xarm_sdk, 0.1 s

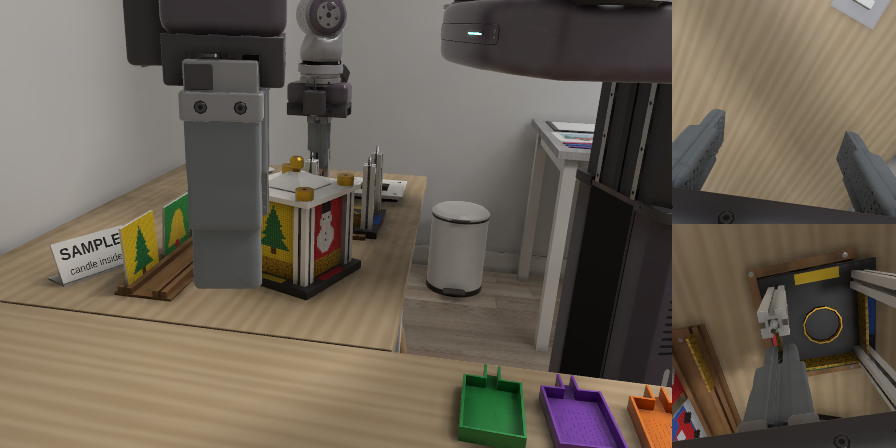R 320 -160 104, -1 0 -100, -96 27 1, 2. L 398 504 216, 0 0 -100, 0 100 0, 94. Base. Camera 372 799 314, -8 -94 -32, -100 8 3
right.set_servo_cartesian([320.5, -160.0, 103.9, 179.6, -0.1, -105.6])
right.set_gripper_position(16)
left.set_servo_cartesian([397.6, 503.6, 216.1, -179.9, -0.1, 180.0])
left.set_gripper_position(850)
base.move(0.0, 0.0, 0.0)

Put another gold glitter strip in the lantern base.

right.set_servo_cartesian([320.6, -160.0, 64.1, 179.8, -0.1, -105.6])
right.set_gripper_position(0)
left.set_servo_cartesian([398.1, 503.6, 215.9, -179.9, -0.1, 180.0])
